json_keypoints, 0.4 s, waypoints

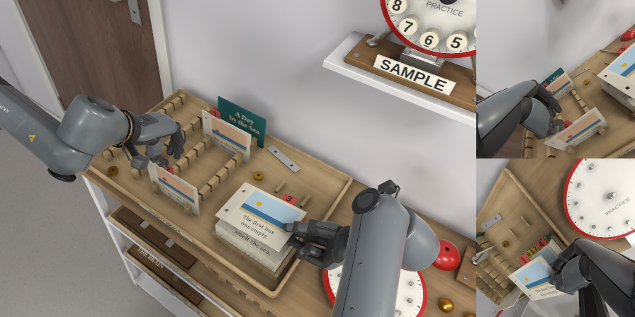R 592 -185 115, -27 94 -22, 13 -19 -97, 0, tips 17 39 122, 24 53 125, 6 52 124, -14 42 57. L 536 94 156, 11 2 -99, -99 -11 -11, 12, tips 17 -33 123, 25 -61 125, 6 -61 124, -13 -40 67. Base. Camera 252 -340 727, 50 43 -75, 67 -74 2
{"right": {"points": [623.8, -298.0, 141.5, 590.5, -183.5, 124.7, 593.1, -187.3, 105.2], "thumb": [16.7, 39.5, 122.5], "index": [24.0, 53.3, 124.5], "middle": [5.6, 51.7, 124.0], "ring": [-13.5, 42.5, 56.7]}, "left": {"points": [522.8, 91.8, 275.6, 519.6, 92.0, 154.6, 551.5, 95.6, 158.0], "thumb": [16.8, -32.6, 123.1], "index": [24.8, -61.3, 124.5], "middle": [5.6, -61.3, 124.3], "ring": [-13.1, -40.4, 66.9]}, "base": [0.0, 0.0, 0.000]}

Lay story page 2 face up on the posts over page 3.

{"right": {"points": [622.9, -297.5, 136.6, 590.1, -182.9, 119.5, 592.9, -186.8, 100.1], "thumb": [20.9, 68.3, 107.6], "index": [23.1, 35.5, 116.3], "middle": [5.6, 37.2, 115.1], "ring": [-13.5, 43.3, 56.7]}, "left": {"points": [519.4, 92.1, 270.8, 516.3, 92.3, 149.8, 548.1, 95.9, 153.3], "thumb": [16.9, -32.4, 123.2], "index": [24.4, -61.6, 124.5], "middle": [5.6, -60.7, 124.3], "ring": [-13.1, -40.4, 67.0]}}
